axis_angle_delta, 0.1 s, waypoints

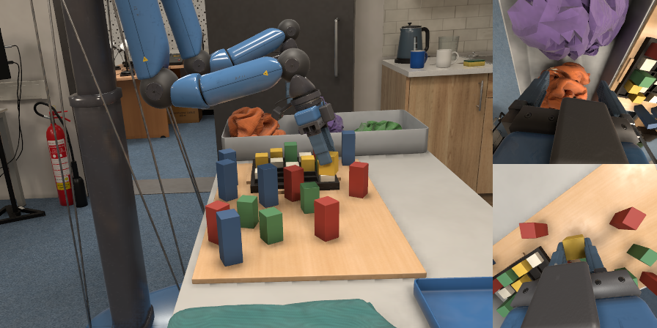R 510 -284 148, 32 -13 -94, -38 -93 0, 37. L 454 282 185, 0 0 -100, 0 -100 0, 94. Base. Camera 382 -1309 480, -6 95 -32, 100 4 -6

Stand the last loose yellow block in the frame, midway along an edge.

right position: -3.5 7.2 1.2; rotation: 0.02 0.03 1.00 10.5; gripper: 2.7
left position: 0.0 0.0 0.0
base: 0.0 0.0 0.0
